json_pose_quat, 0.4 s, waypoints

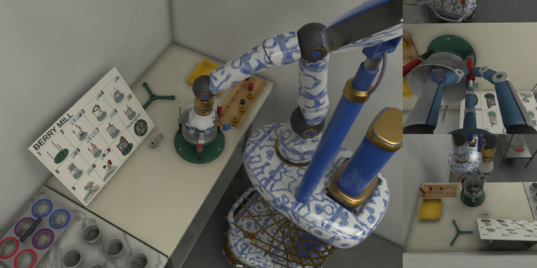R 326 230 164, 4 2 -100, 32 95 3, 11, tips 0 -11 145, 11 7 146, -14 8 146. Base. Camera -158 788 1222, 38 -44 -82, -75 -66 1
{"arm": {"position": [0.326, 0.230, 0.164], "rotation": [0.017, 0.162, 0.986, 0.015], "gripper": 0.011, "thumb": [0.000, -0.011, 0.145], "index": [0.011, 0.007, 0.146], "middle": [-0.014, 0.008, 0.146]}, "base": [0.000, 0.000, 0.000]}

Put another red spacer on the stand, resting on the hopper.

{"arm": {"position": [0.326, 0.229, 0.160], "rotation": [0.018, 0.162, 0.986, 0.015], "gripper": 0.013, "thumb": [0.000, -0.012, 0.145], "index": [0.012, 0.007, 0.146], "middle": [-0.015, 0.008, 0.146]}}
